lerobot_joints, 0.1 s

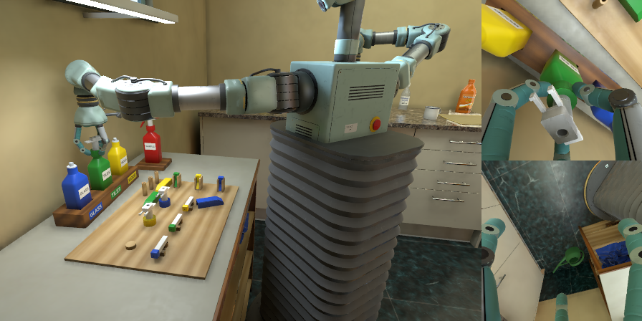R joints 0 116 15 127 -93 104 97, 306 -387 312, 0 0 -100, 0 100 0, 142, tips 0 -82 147, 71 41 147, -71 41 147. L joints 78 73 -66 59 -142 123 153, 436 658 176, 0 0 -100, -86 -52 0, 29, tips 0 23 146, 19 -11 146, -20 -11 146. Torso joints 396. Base. Camera -569 703 494, 80 -48 -36, -51 -86 2
{"right_j1.pos": -0.1, "right_j2.pos": 115.5, "right_j3.pos": 14.9, "right_j4.pos": 126.5, "right_j5.pos": -93.5, "right_j6.pos": 103.6, "right_j7.pos": 96.6, "right_grip.pos": 100, "right_thumb_x.pos": 0.0, "right_thumb_y.pos": -81.8, "right_thumb_z.pos": 146.7, "right_index_x.pos": 70.7, "right_index_y.pos": 40.8, "right_index_z.pos": 146.7, "right_middle_x.pos": -70.7, "right_middle_y.pos": 40.8, "right_middle_z.pos": 146.7, "left_j1.pos": 78.3, "left_j2.pos": 72.6, "left_j3.pos": -65.8, "left_j4.pos": 59.0, "left_j5.pos": -142.5, "left_j6.pos": 123.2, "left_j7.pos": 153.3, "left_grip.pos": 20, "left_thumb_x.pos": 0.0, "left_thumb_y.pos": 22.9, "left_thumb_z.pos": 145.7, "left_index_x.pos": 19.4, "left_index_y.pos": -10.8, "left_index_z.pos": 145.8, "left_middle_x.pos": -19.6, "left_middle_y.pos": -11.0, "left_middle_z.pos": 145.8, "t1.pos": 395.7, "forward.pos": 0.0, "left.pos": 0.0, "turn_left.pos": 0.0}

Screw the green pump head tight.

{"right_j1.pos": -0.1, "right_j2.pos": 115.5, "right_j3.pos": 14.9, "right_j4.pos": 126.5, "right_j5.pos": -93.5, "right_j6.pos": 103.6, "right_j7.pos": 96.6, "right_grip.pos": 100, "right_thumb_x.pos": 0.0, "right_thumb_y.pos": -81.8, "right_thumb_z.pos": 146.7, "right_index_x.pos": 70.7, "right_index_y.pos": 40.8, "right_index_z.pos": 146.8, "right_middle_x.pos": -70.7, "right_middle_y.pos": 40.8, "right_middle_z.pos": 146.8, "left_j1.pos": 80.9, "left_j2.pos": 72.9, "left_j3.pos": -70.2, "left_j4.pos": 58.8, "left_j5.pos": -139.8, "left_j6.pos": 121.4, "left_j7.pos": 122.3, "left_grip.pos": 10, "left_thumb_x.pos": 0.0, "left_thumb_y.pos": 6.6, "left_thumb_z.pos": 138.0, "left_index_x.pos": -2.6, "left_index_y.pos": 1.7, "left_index_z.pos": 133.0, "left_middle_x.pos": 2.5, "left_middle_y.pos": 1.6, "left_middle_z.pos": 133.1, "t1.pos": 395.7, "forward.pos": 0.0, "left.pos": 0.2, "turn_left.pos": 0.0}
